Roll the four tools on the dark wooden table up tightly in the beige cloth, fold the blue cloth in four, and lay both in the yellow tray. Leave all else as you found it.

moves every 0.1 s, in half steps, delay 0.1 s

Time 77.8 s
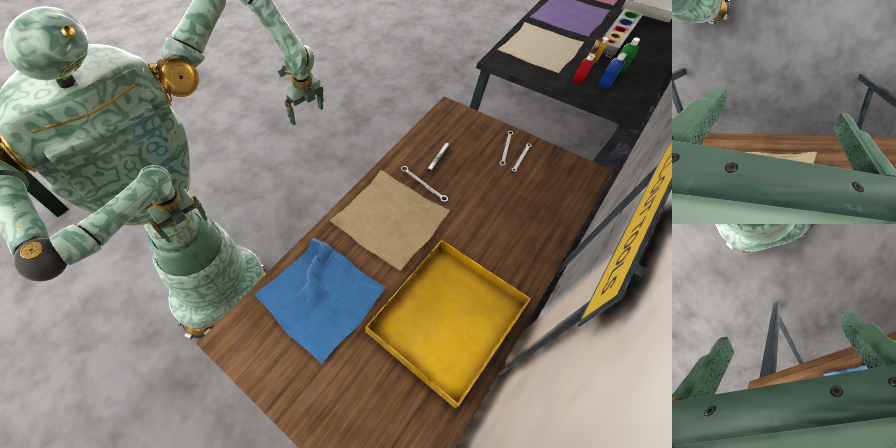C556 R376736403500600500578500562110e333672346 L463725515501600500577499563110e418617536

hold
R509500488 L509500488
R523500472 L523500472
R528498447500504500500 L541500449
R525496423500512500460 L558498426
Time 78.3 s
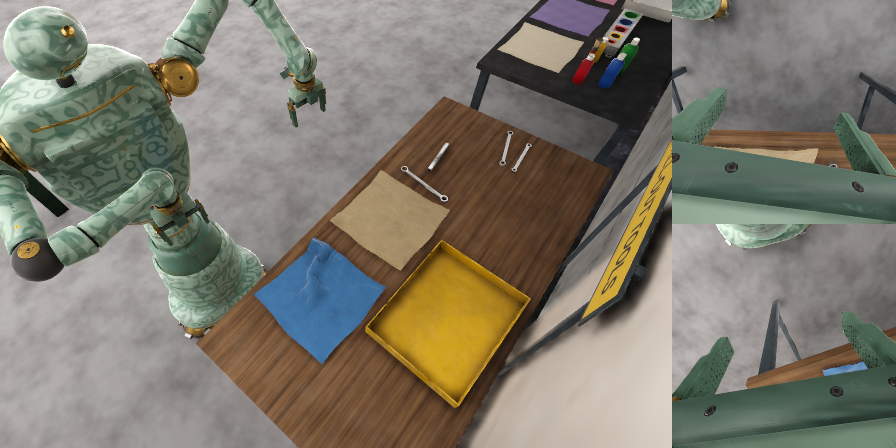C556 R378736399500600500578500562110e332671346 L466725511501600500577499563110e421618535

R498494405500526500460 L567498414
R456492398500542500467e411500447 L570500412
R429488396499550498500e388502445 L554498408499496498500
R420486394500552500500 L532496403499490498460
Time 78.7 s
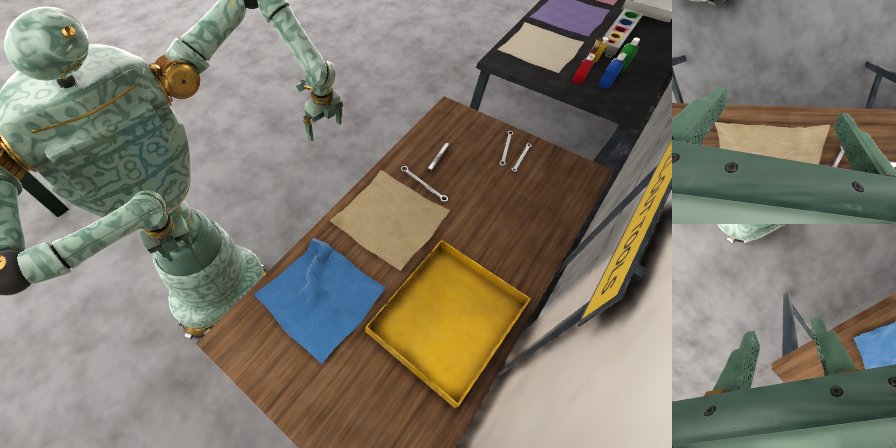C556 R374735379500600500591500542048e320670337 L481726492500600501577500564110e433627529

R420482397500554500500 L502496393500484500460
R419482395500554500500 L474496382500476500460
R421480396498552501500 L457492378499472498467
R419478392498554501500 L451492375499470498500
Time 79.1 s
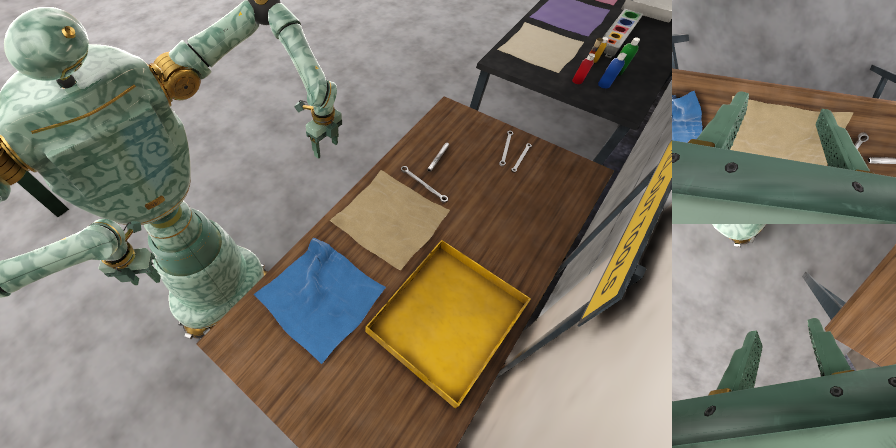C556 R357731356500600500600500504048e294668329 L480725469500600501567499574070e442634521

R421480396501554502500 L451492375499470498500
R420482394501554502500 L450492373498470501500
R420480394498554501500 L449492372498470501500
R420480394498554501500 L449494372498470501500
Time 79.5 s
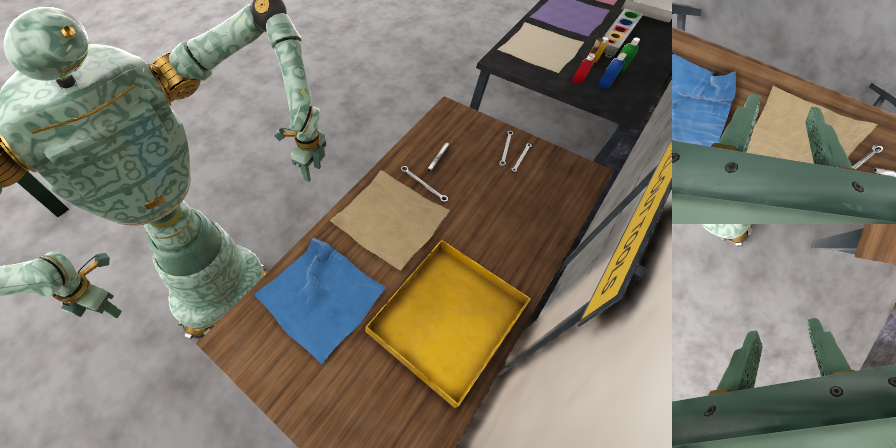C556 R339727334500600501594500465048e270664330 L469723442500600501549499587048e449628501

R420484394500554500500 L455496389498474501500e502488400
R423486395500552500500 L466496415497482499500e506512442
R432488410498546501500 L481496451496490500500e506514472
R449492433498534501500 Le502504492
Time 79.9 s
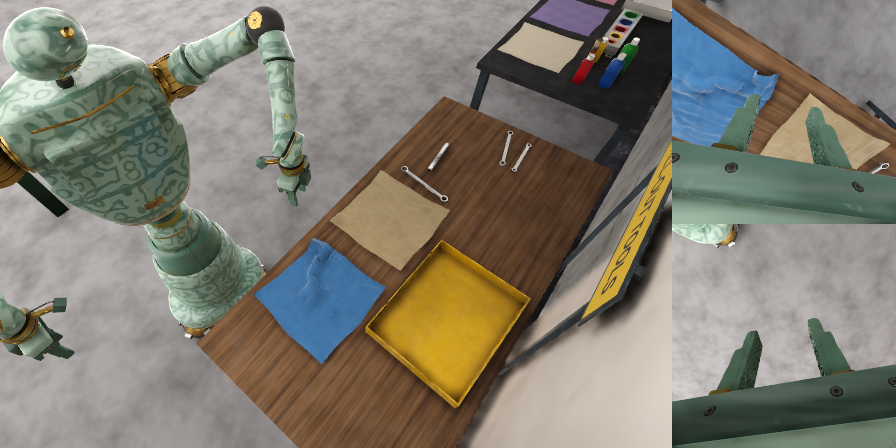C556 R322723311500600501572500431048e255662334 L461723421500600501534499594048e450625479

R470496460498520501500 L499498498
R488498484 L498500501500500500500
R498500497498502501500
hold
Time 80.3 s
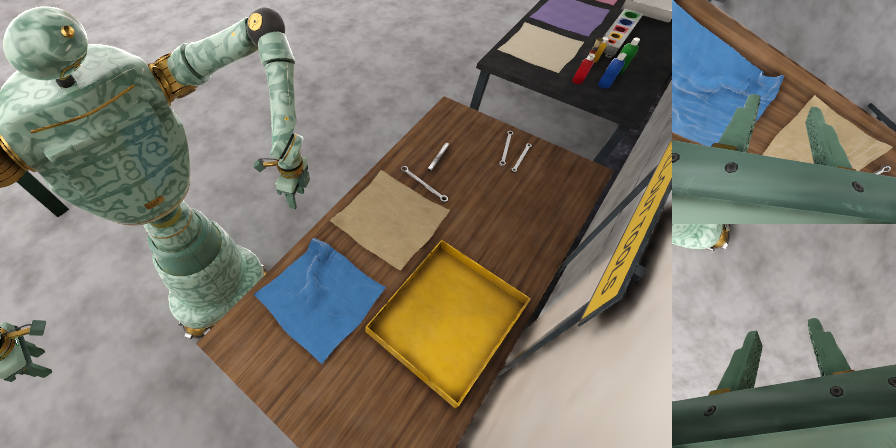C556 R316723304500600500563500422048e252662336 L460723420500600500533500594048e450626478

R501500502500500500500 L500498500
hold
L500500500
R500508500e500516500 L501508502e499506498
R500522500e499532498 L501522502e499514494
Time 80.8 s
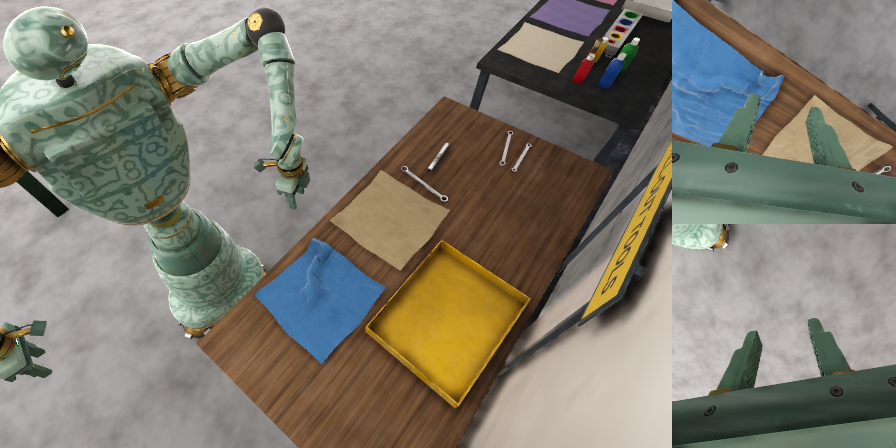C556 R316723304500600500563500422048e252662336 L461723419500600500533500594048e450626477

R500538500e500546496 L500536500e498524489
R500548500e500554496 L499548498e500532486
R500558500e500556496 L500558500e504540483
R500552500500500500500e500552496 L500552500500500500500e504538488
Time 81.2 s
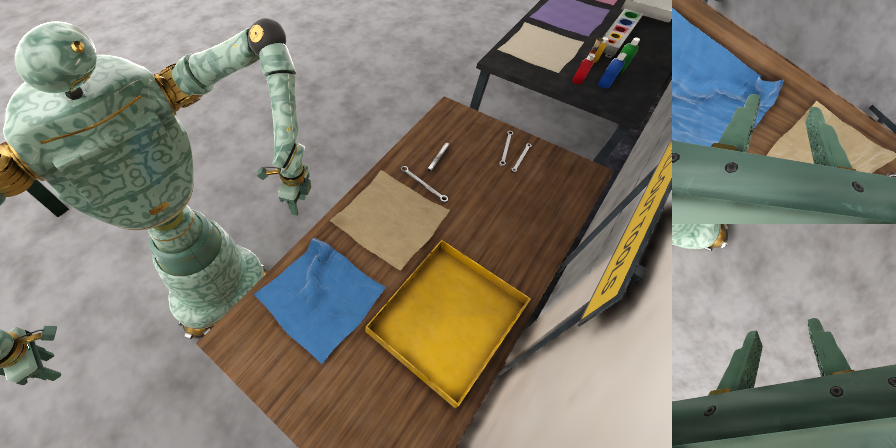C556 R316731304500600500563500422048e252671335 L461731420500600500533500594048e450631475

R500544500e500548496 L499544503e505536492
R498538501e500544496 L498538501e504534495
R499538503e498544497 L500538500e504534495
R498538501e500544496 L500538500e504534495
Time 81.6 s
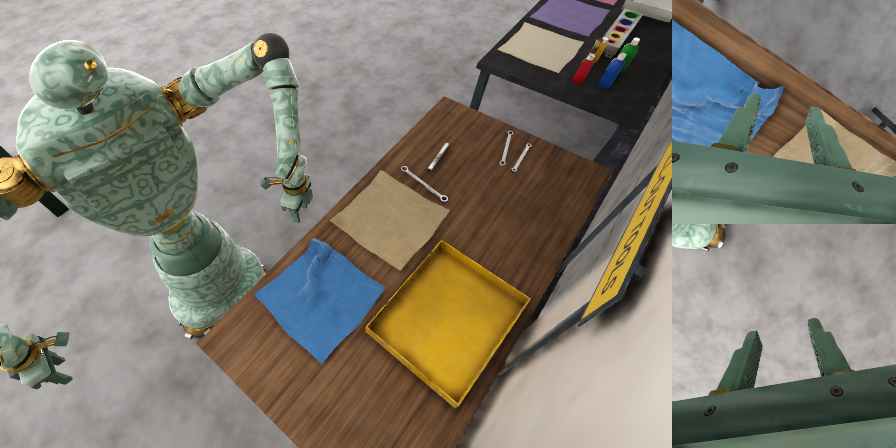C556 R316742303500600500563500422048e251681334 L461742419500600500533500594048e451639473

R500538500e500544496 L500538500e504532495
R500538500e500542496 L499538503e503530493
R498536501e498542497 L499536503e504530495
R498532501e498540497 L500532500e502528496
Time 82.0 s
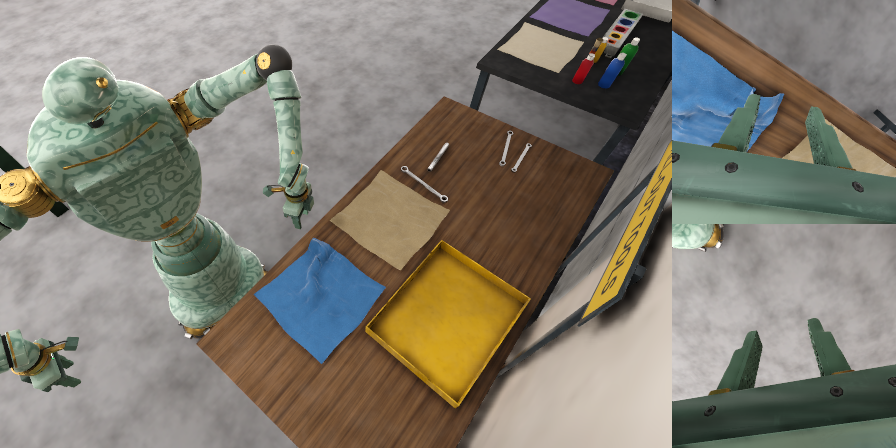C556 R316751303500600500563500422048e251691333 L461751420500600500533500594048e452646472

R499524503e497538495 L498524501e500524500
R499512503e496530498 Le497514502
hold
hold
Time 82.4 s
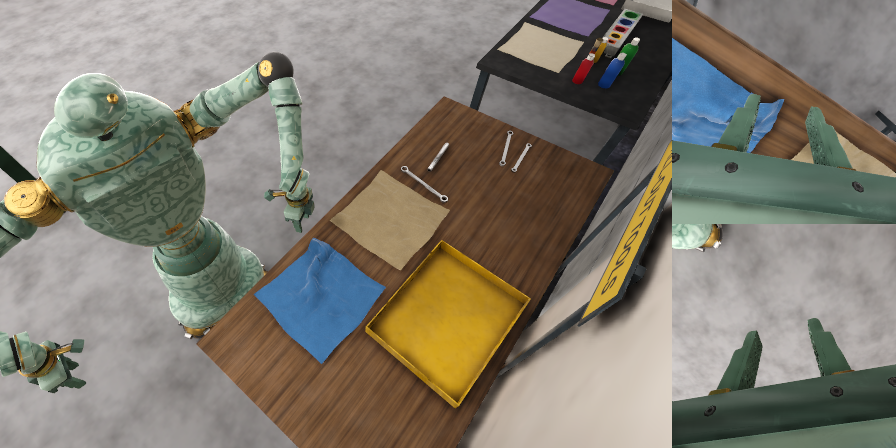C556 R316755304500600500563500422048e250699333 L461755419500600500533500594048e452651472

hold
R500502500500500500500
hold
B501502500
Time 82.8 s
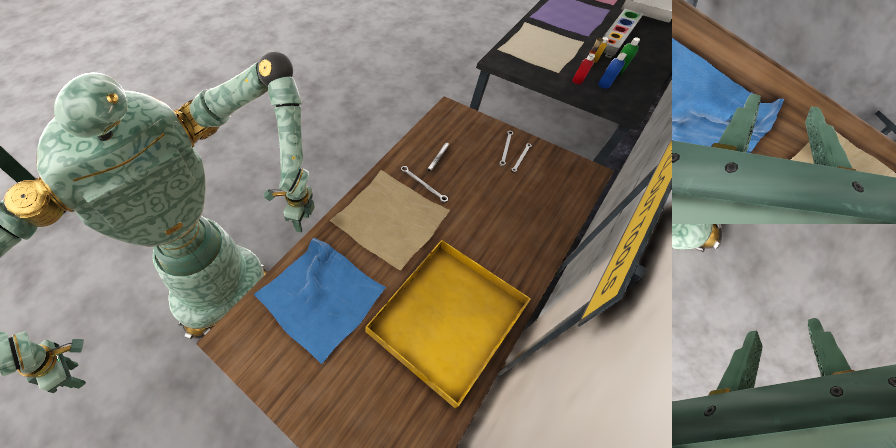C556 R316755304500600500563500422048e250699333 L461755420500600500533500594048e451651472

B502506501
B504512502
B507519503
B510526504
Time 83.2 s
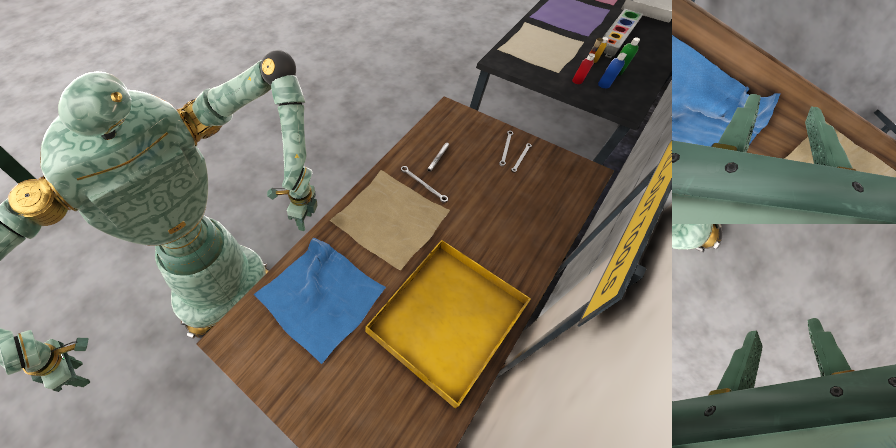C556 R320755305500600500563500422048e253699334 L464755421500600500532500595048e454651473

B512531506
B513537507
B515542507
B517547508
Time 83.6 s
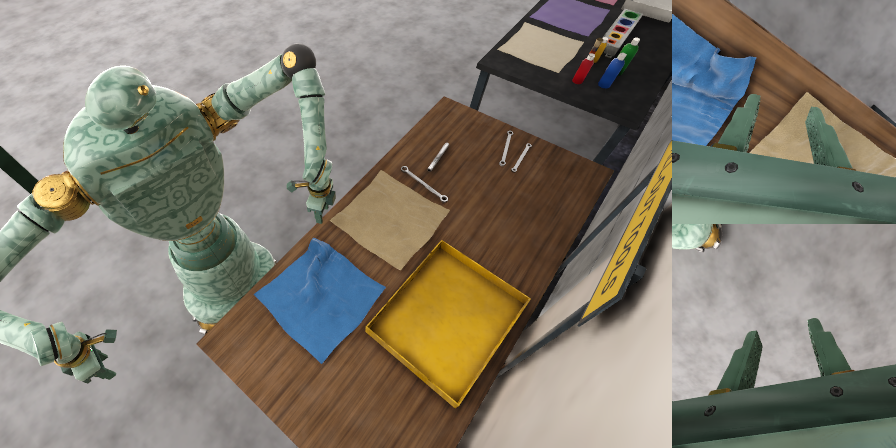C556 R337755310500600500564500423048e268699337 L479755429500600500531500595048e467651479

B519552509
B520556510
B521560510
B522563511
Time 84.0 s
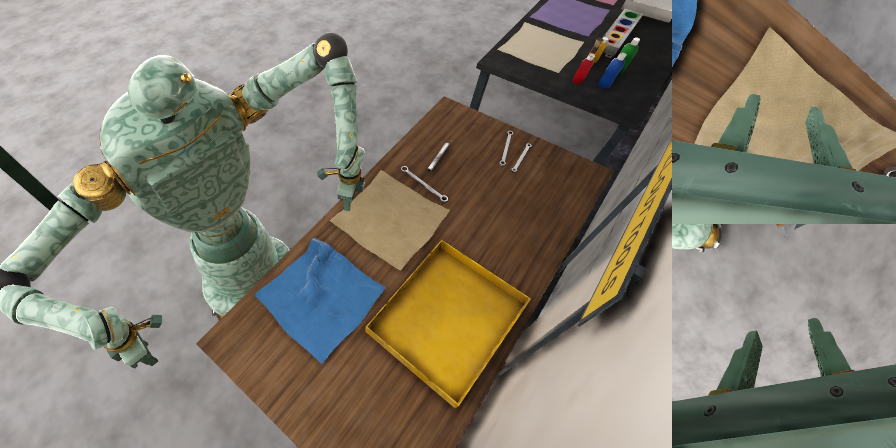C556 R364755318500600500566500425048e293699343 L503755441500600500528500596048e488651491

B523565511
B524567511
B525569511
B525569512
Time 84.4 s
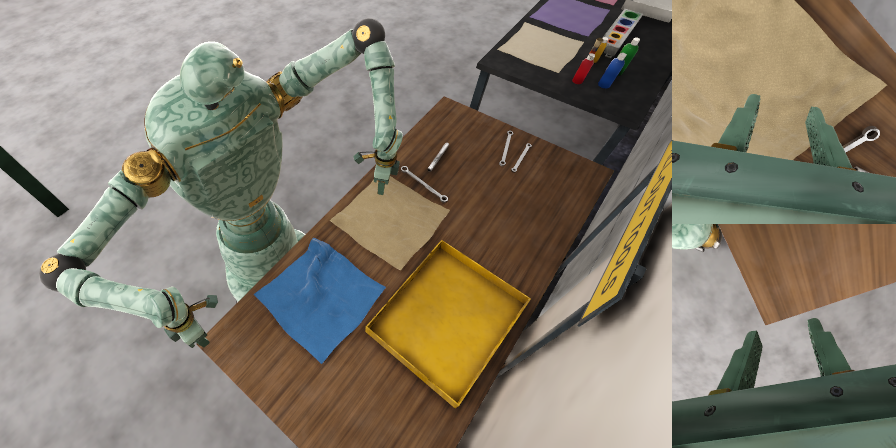C556 R392755328500600500568500427048e325699352 L527755455500600500525500597048e514651506

B525570512
B525570512
B524568512
B523565512
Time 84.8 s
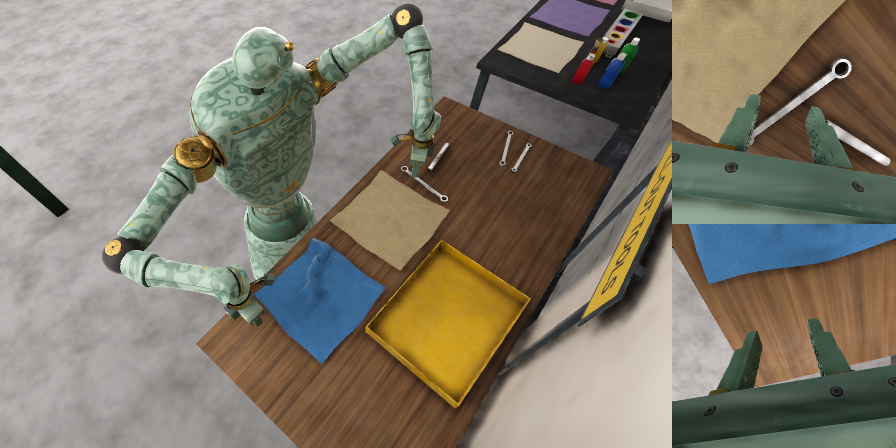C556 R431755343500600500571500430048e358699363 L561755475500600500521500598048e543651524

B523563511
B522561510
B521558510
B520555510
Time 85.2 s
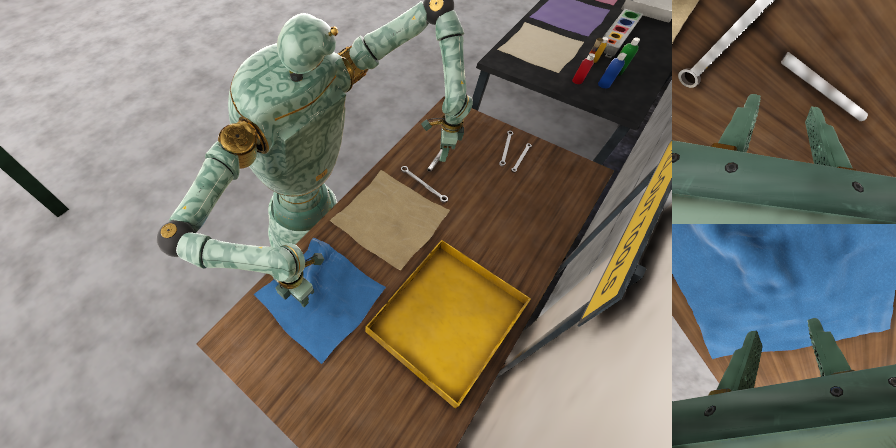C556 R462755356500600500574500432048e389699374 L587755492500600500518500598048e568651541

B518551509
B516545507
B514540507
B513535506
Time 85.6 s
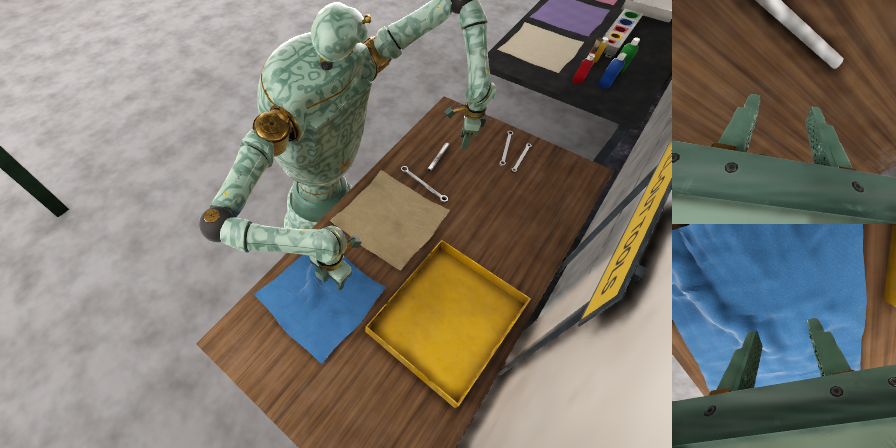C556 R485755367500600500575500434048e413699383 L607755507500600500516500599048e587651555

B511529505
B509523504
B506517503
L497498499 B504511502
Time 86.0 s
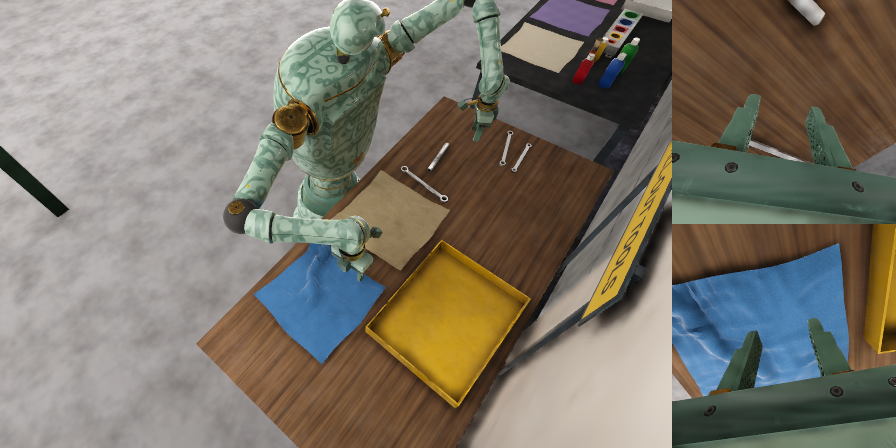C556 R499755373500600500576500435048e427699389 L619755515500600500514500599048e599651563

hold
hold
hold
hold
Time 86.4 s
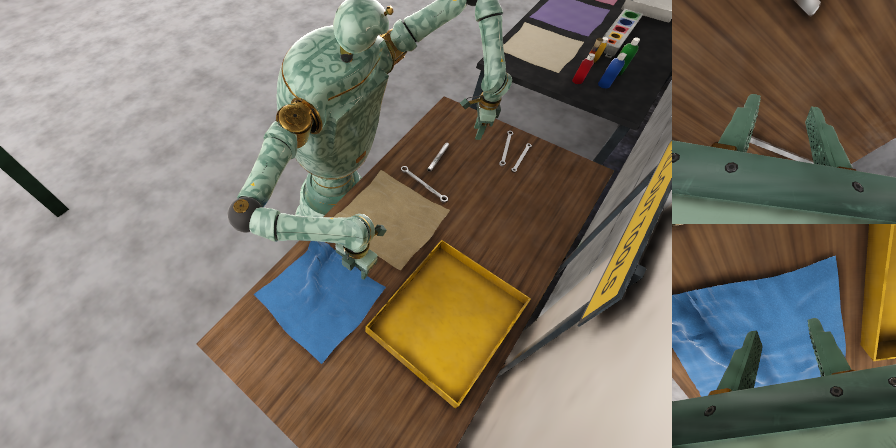C556 R500755374500600500576500435048e430699390 L620755516500600500514500599048e601651565

hold
hold
L502498503
L506494510499496498500
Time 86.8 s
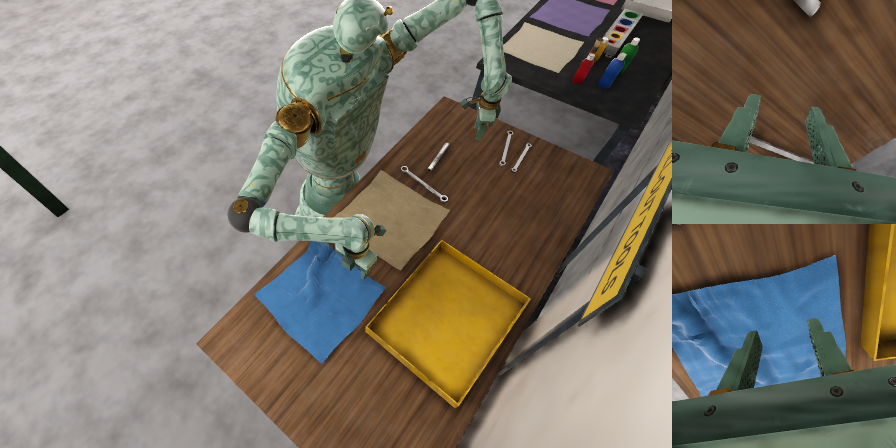C556 R500755374500600500576500435048e430699390 L620755516500600500514500599048e601651565

L514490522499492498500
L519488535499488498500
L524486546496484498500
L525484555496480498500e486506565
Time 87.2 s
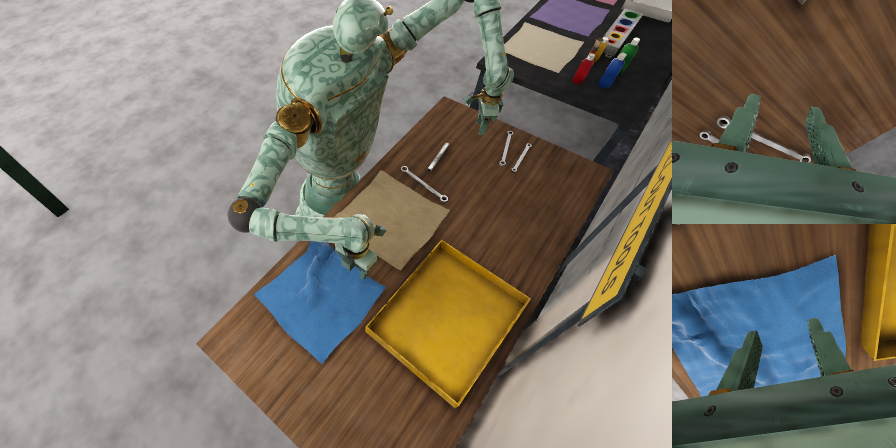C556 R500755374500600500576500435048e430699390 L624753521501600499507501600048e600650570

L525486562496476498500e484514573
L519492566493474500500e479520576
L512500568492474503500e477528580
L503508566490474506500e474540584
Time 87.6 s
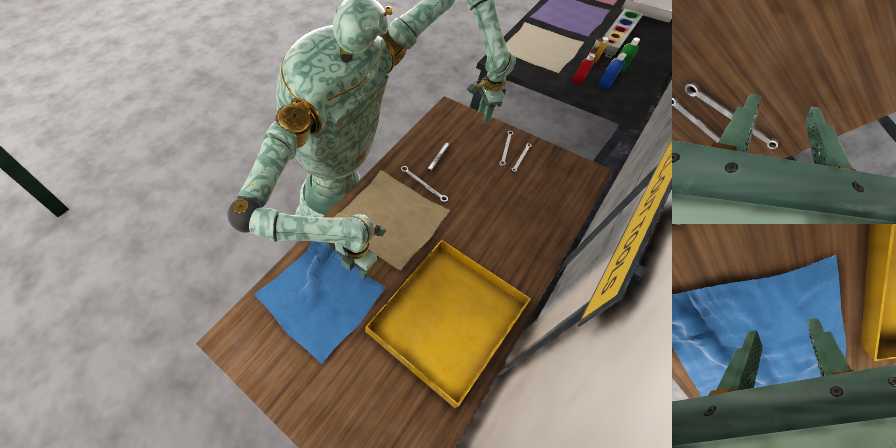C556 R500755374500600500576500435048e430699390 L628751535502600494489506599048e597653585

L493520556489476509500e476554583
L480532543487478513500e477570578
L468542524483482515500e479582569
L458552500481486519500e485596556
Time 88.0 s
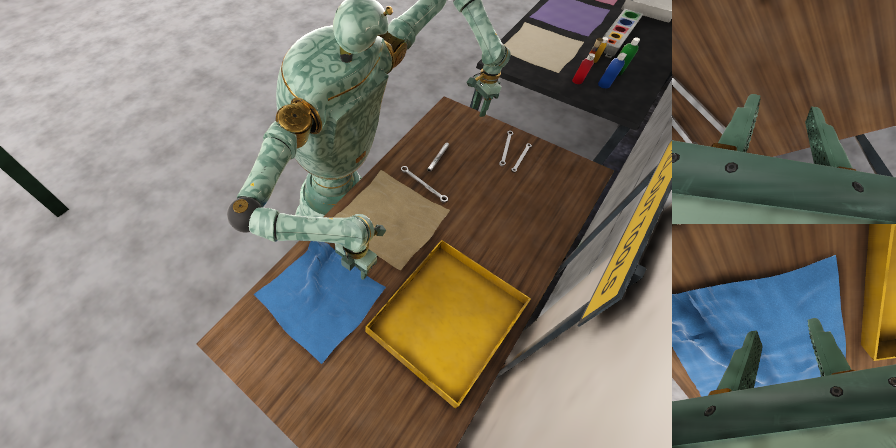C556 R500755374500600500576500435048e430699390 L626756546495599484472514595048e591665603

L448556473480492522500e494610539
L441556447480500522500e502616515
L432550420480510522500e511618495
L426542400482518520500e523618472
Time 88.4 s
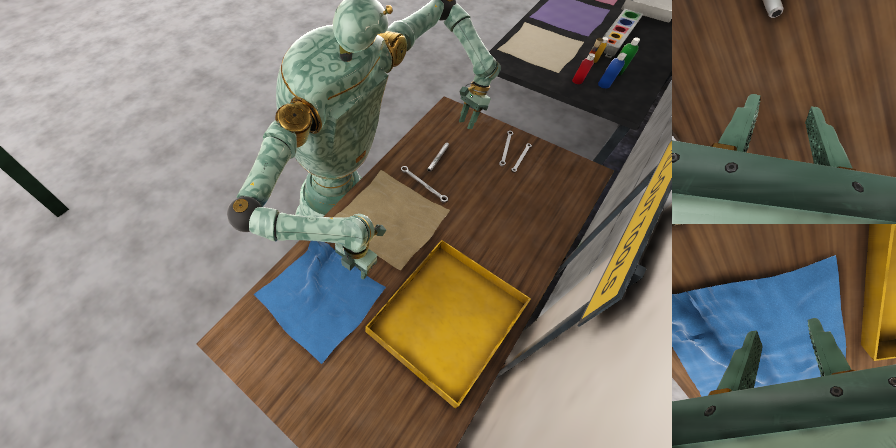C556 R500755374500600500576500435048e430699391 L614768538480593470466523591048e590687612

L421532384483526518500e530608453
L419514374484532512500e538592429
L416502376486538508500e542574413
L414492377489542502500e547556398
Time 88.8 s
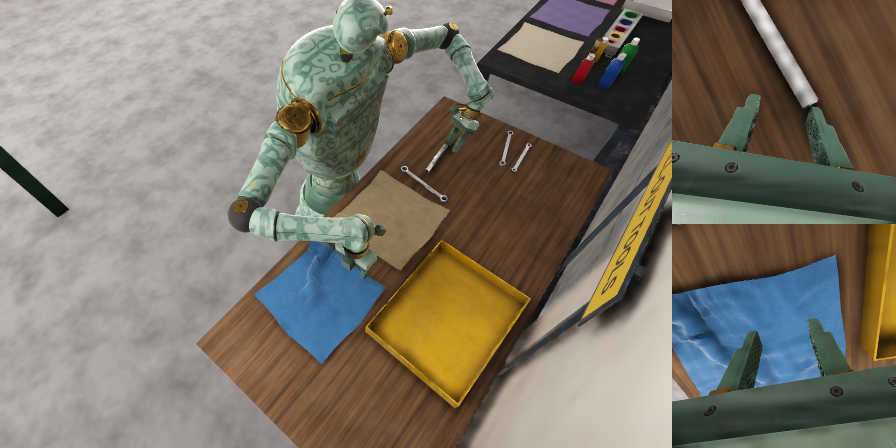C556 R500755374500600500576500435048e430699390 L597774513463586465482530594048e596710602

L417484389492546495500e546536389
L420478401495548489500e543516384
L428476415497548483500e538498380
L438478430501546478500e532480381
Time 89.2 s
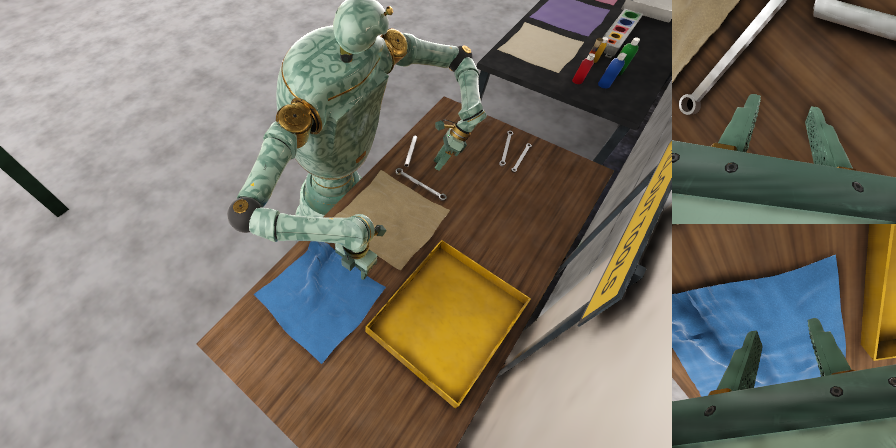C556 R500755374500600500576500435048e430699390 L579771489456587476517534593048e606719578

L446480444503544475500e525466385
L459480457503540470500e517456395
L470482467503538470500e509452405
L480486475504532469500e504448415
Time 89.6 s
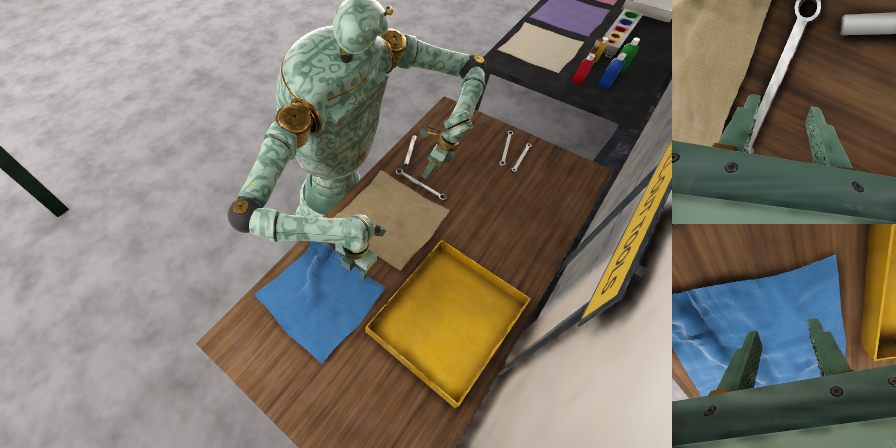C556 R500755374500600500576500435048e430699390 L569767478469595490551525582048e611712553

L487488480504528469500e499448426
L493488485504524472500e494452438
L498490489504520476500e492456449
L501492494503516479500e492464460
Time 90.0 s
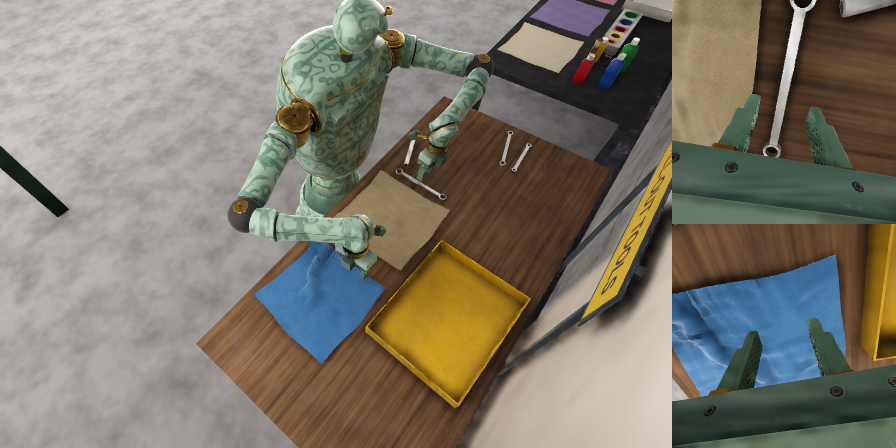C556 R500755374500600500576500435048e430699390 L566765474489599498570509571048e611702537

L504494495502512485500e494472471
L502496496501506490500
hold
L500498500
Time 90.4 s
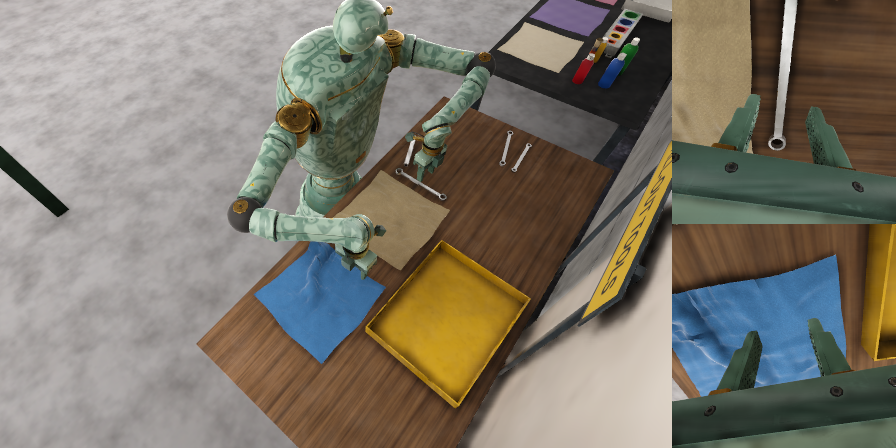C556 R500755374500600500576500435048e430699390 L567764473500600500576500565048e609696530

hold
hold
L495510503500496500490
L492524505502490499500
L488540507502484499500
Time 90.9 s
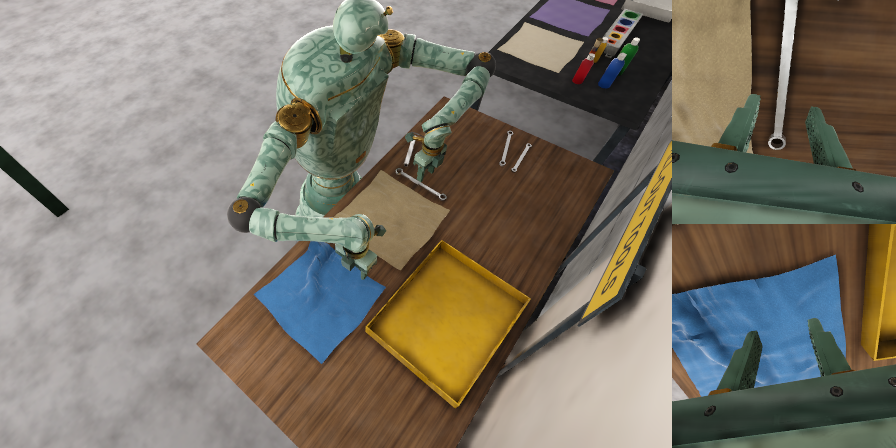C556 R500755374500600500576500435048e430699390 L567764473500600500575500566048e609696530

L487548506500482500500
L489540505500488500500
L495526503
hold
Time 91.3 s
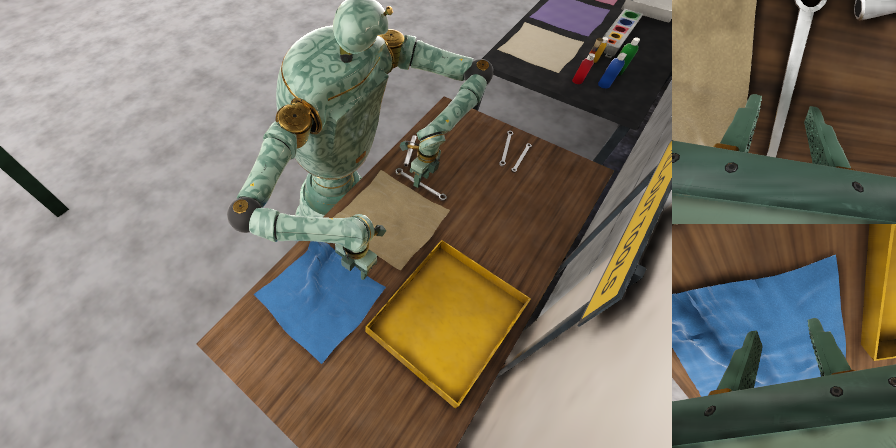C556 R500755374500600500576500435048e430699390 L565773474500600501567499574038e608701528

hold
L500500500
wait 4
L498502501
L498504501
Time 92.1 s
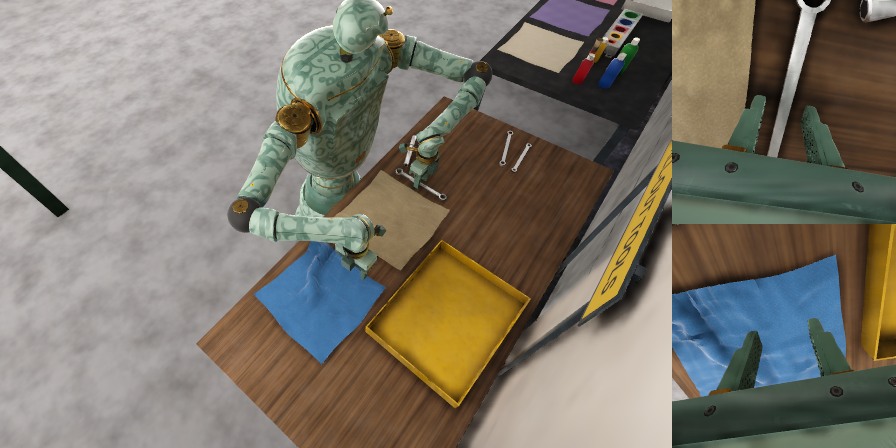C556 R500755374500600500576500435048e430699390 L564775474500600501567499574038e608702528

L500506500500498500500
L500508500
L498510501
L498510501
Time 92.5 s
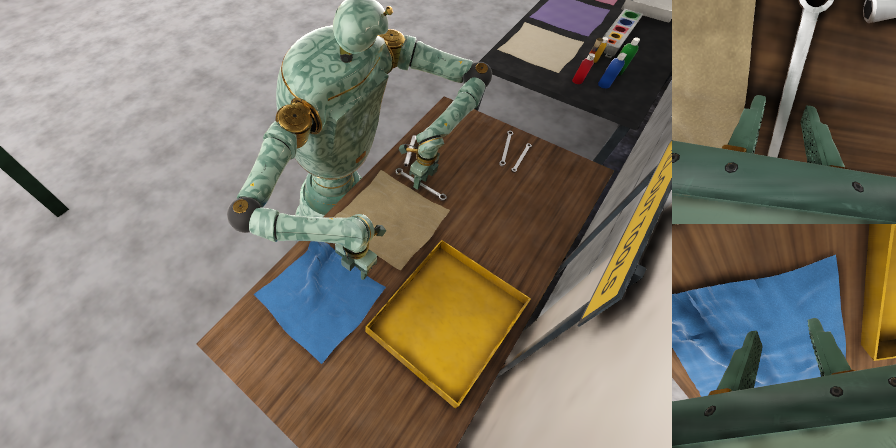C556 R500755374500600500576500435048e430699390 L564776474500600501567499575038e608703528

L500508500
L500508500
L500500500
hold
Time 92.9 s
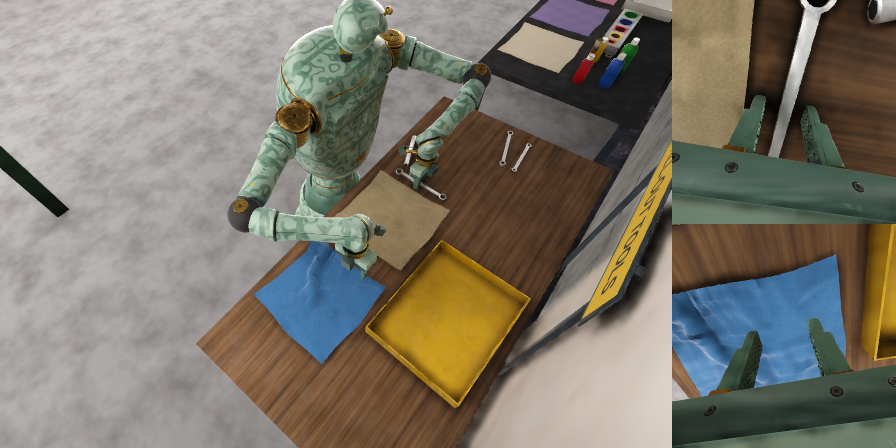C556 R500755374500600500576500435048e430699390 L564778474500600501567499575038e608704528

hold
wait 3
L500498500
L500496500500500500462
hold
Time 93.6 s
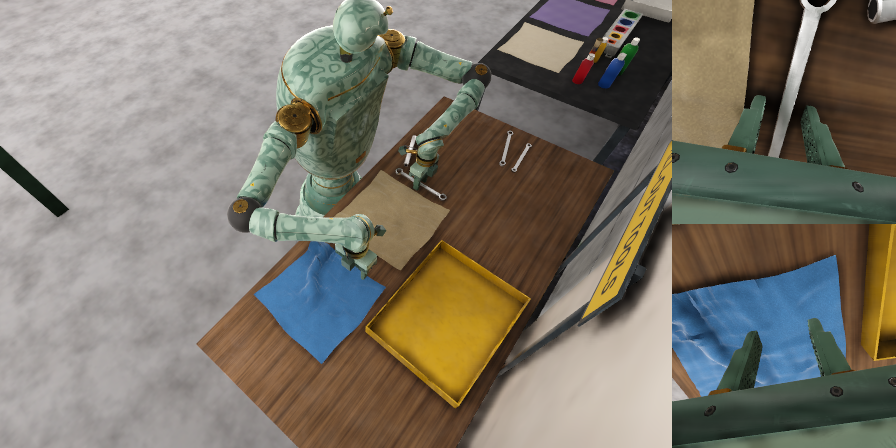C556 R500755374500600500576500435048e430699390 L564778474500600501567499575038e608704528

hold
hold
L498496501
L498482501499506498500
L499466498499514498500
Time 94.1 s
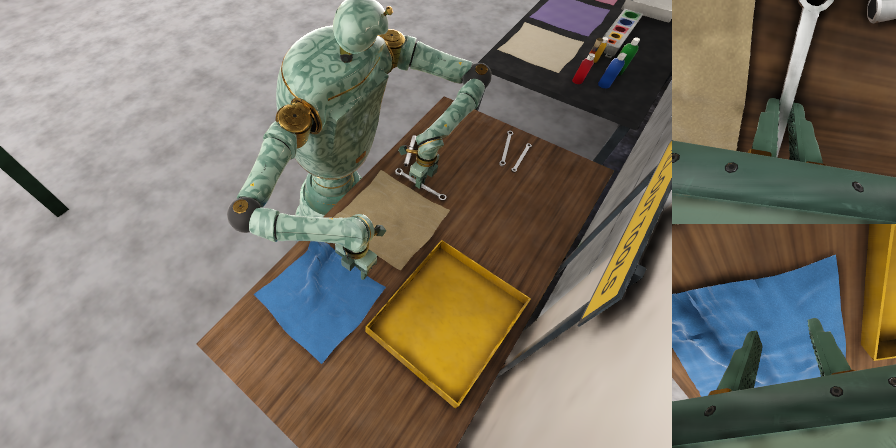C556 R500755374500600500576500435048e430699390 L564777474500600501567499575011e608704528

L496458490500532500500
L493456485500548500500
L489462479498558501500
L487468475498562501500
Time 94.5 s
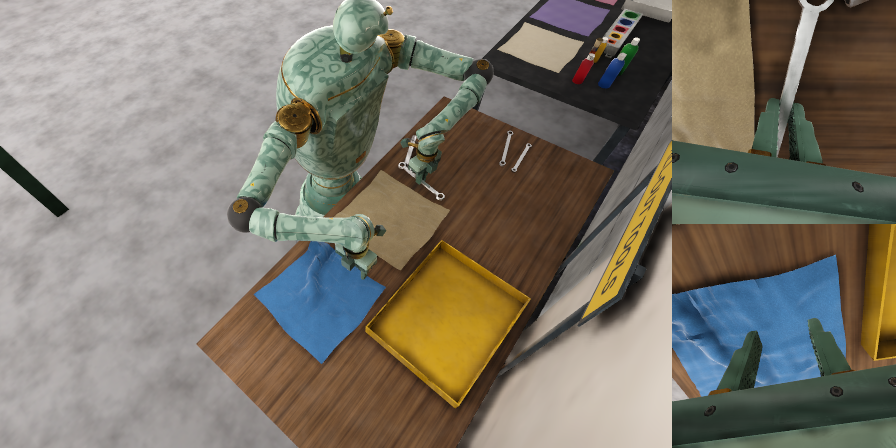C556 R500755374500600500576500435048e430699390 L564771473501600500578499562011e608699527

L484474470500564500500
L483478468500564500500
L483482466500562500500
L483486466498562501500e485514472
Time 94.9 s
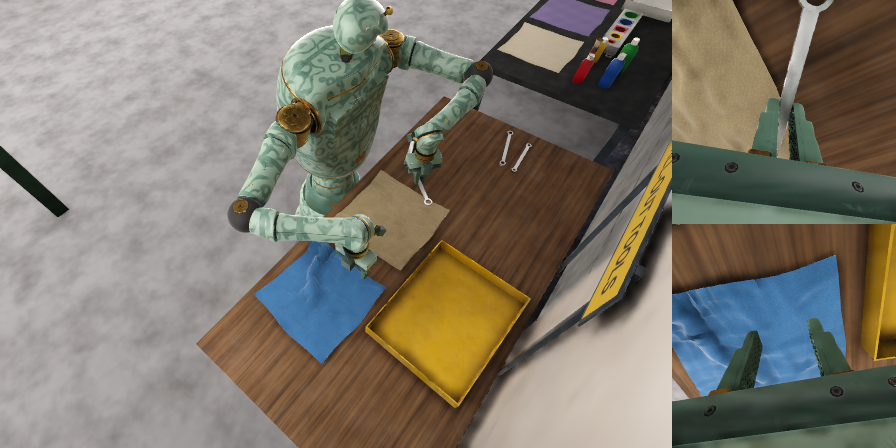C556 R500755374500600500576500435048e430699390 L560764466500600500599500515011e605698521

L483488466498564501500e483520473
L483490466497564499500e480518472
L481494465497562499500e479518470
L482498467500560500500
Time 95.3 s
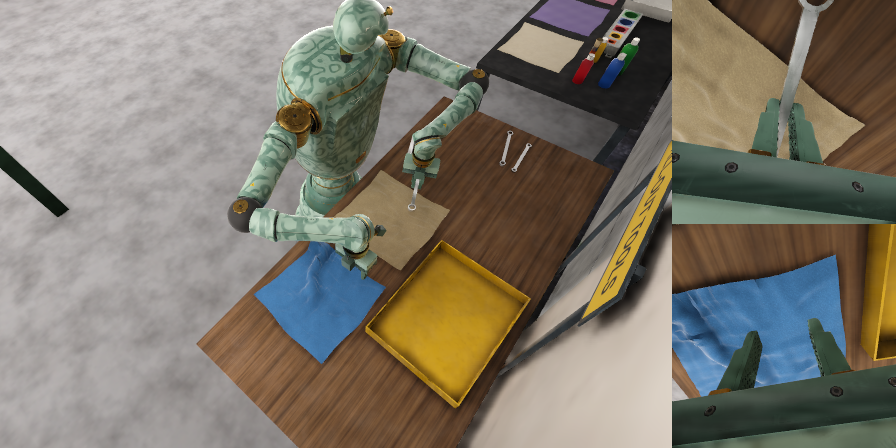C556 R500755374500600500576500435048e430699390 L557762458500600500594500467011e601701515

L486502473500548500500
L490502480497534499500
L495502492497518499500
L498500497500506500500
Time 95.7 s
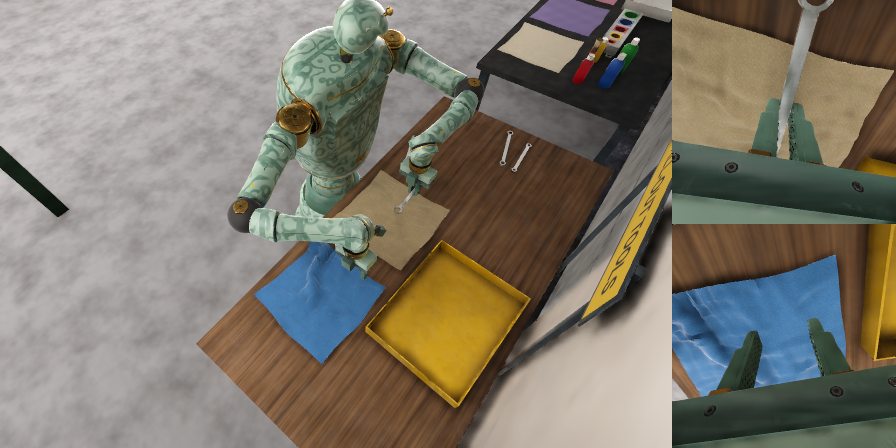C556 R500755374500600500576500435048e430699390 L554762452500600500577500436011e597705510

L500498500
hold
hold
hold
hold
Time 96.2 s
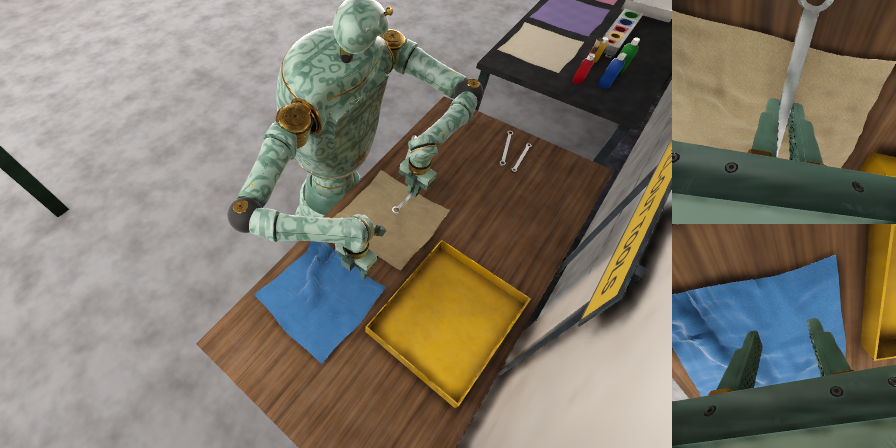C556 R500755374500600500576500435048e430699390 L554762452500600500575500434011e597705509

L499496503
hold
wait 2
L489500486
L477504470
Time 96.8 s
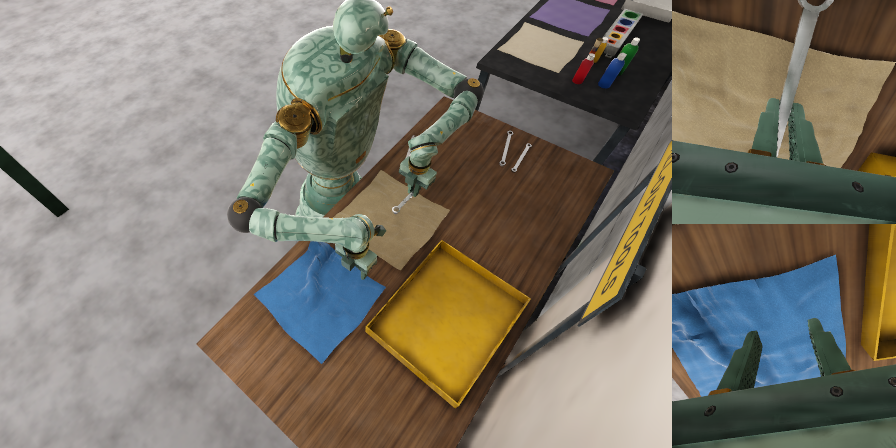C556 R500755374500600500576500435048e430699390 L554762452500600500575500434011e597705510

L462510453
L454518441
L453528440
L456540445
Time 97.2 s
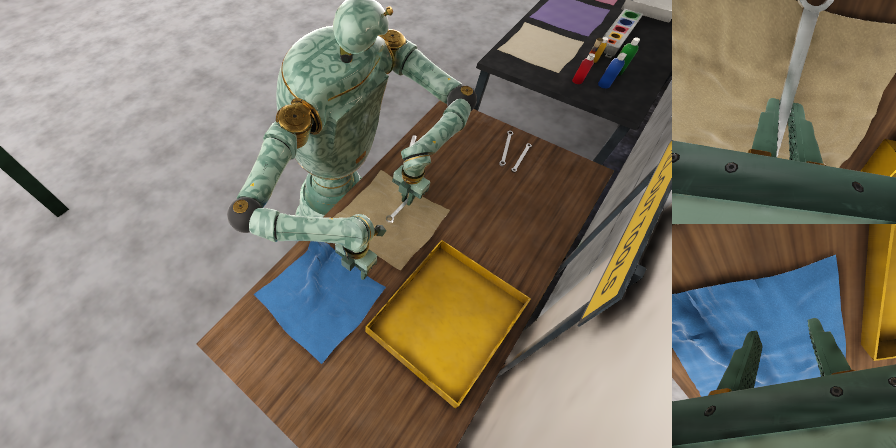C556 R500755374500600500576500435048e430699390 L547765443500600501575501434011e589706501

L468548459
L480550475
L491538489
L496522498498500501514
